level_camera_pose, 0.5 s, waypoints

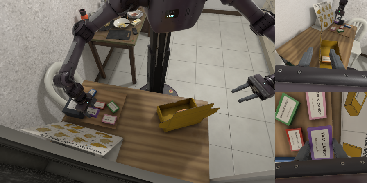R -324 813 397, 10 99 -10, -25 -7 -97, 54. L 442 605 363, -90 37 -21, -23 1 97, 44. Base. Camera 906, -4 83 55, 100 5 0
R419703349510599490475493403054 L611651341410537479477501597044 B500500500

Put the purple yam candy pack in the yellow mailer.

R446697346509597479444488418045
